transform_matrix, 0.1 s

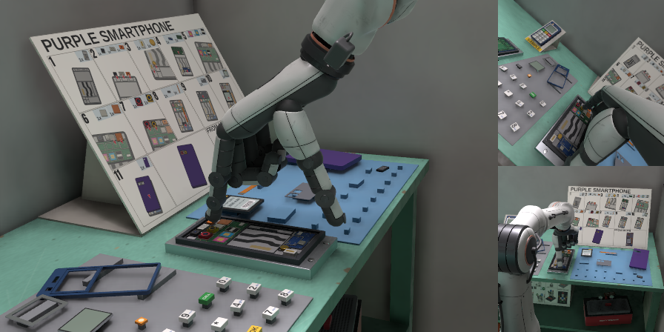R 604 31 816, -5 -1 -100, 99 16 -5, 99, tips 21 -16 175, 21 146 177, 8 62 105, -14 57 93, -30 55 85. Base. Camera 281 654 1098, 47 -83 -30, -88 -47 -5
matrix: -0.157 0.986 -0.053 0.604 0.988 0.157 -0.013 0.031 -0.005 -0.054 -0.999 0.816; gripper: 0.099; thumb: 0.021 -0.016 0.175; index: 0.021 0.146 0.177; middle: 0.008 0.062 0.105; ring: -0.014 0.057 0.093; little: -0.030 0.055 0.085
base: 0.000 0.000 0.000

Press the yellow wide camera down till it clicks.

matrix: -0.157 0.986 -0.051 0.604 0.988 0.156 -0.012 0.032 -0.004 -0.053 -0.999 0.808; gripper: 0.098; index: 0.021 0.148 0.177
